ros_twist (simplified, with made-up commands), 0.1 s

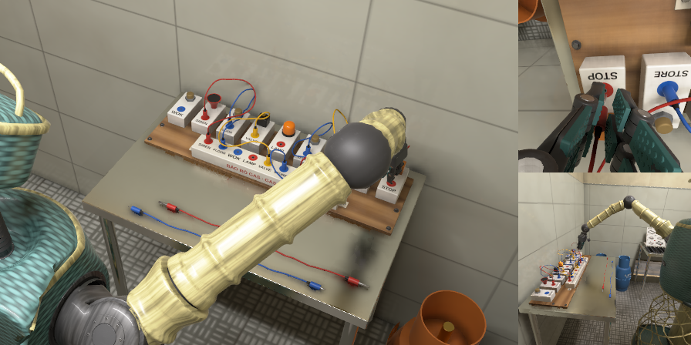R 922 -468 971, 31 -10 -94, 32 95 1, 13. Base. Camera -319 -665 2198, 62 30 -72, 47 -88 4

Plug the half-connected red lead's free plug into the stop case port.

twist: {linear: {x: 0.002, y: -0.004, z: -0.009}, angular: {x: -0.08, y: 0.01, z: 0.00}}
gripper: {position: 0.000}
cmd_vel: {linear: {x: 0.000, y: 0.000}, angular: {z: 0.00}}
